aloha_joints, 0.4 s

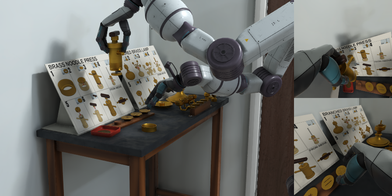R joints 29 13 -39 97 -29 -87 127, 724 -92 58, 65 16 -74, 24 -97 0, 41, tips 21 16 154, 21 100 155, 9 54 92. L joints 63 13 -32 87 17 -96 34, 837 77 319, 0 0 -100, -100 -9 0, 43, tips 21 -22 153, 30 -86 155, 6 -85 155. Torso joints 556. Camera 458 1671 480, 15 -96 -22, -99 -15 0
[1.094, 0.228, -0.555, 1.527, 0.290, -1.673, 0.600, 0.36, 0.021, -0.022, 0.153, 0.030, -0.086, 0.155, 0.006, -0.085, 0.155, 0.511, 0.222, -0.681, 1.699, -0.508, -1.520, 2.213, 0.34, 0.021, 0.016, 0.154, 0.021, 0.100, 0.155, 0.009, 0.054, 0.092, 0.556]

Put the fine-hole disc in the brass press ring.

[1.096, 0.228, -0.555, 1.528, 0.291, -1.677, 0.600, 0.24, 0.024, -0.050, 0.147, 0.029, -0.067, 0.150, 0.007, -0.072, 0.149, 0.510, 0.215, -0.680, 1.686, -0.518, -1.532, 2.230, 0.34, 0.021, 0.015, 0.154, 0.022, 0.100, 0.155, 0.009, 0.054, 0.092, 0.556]
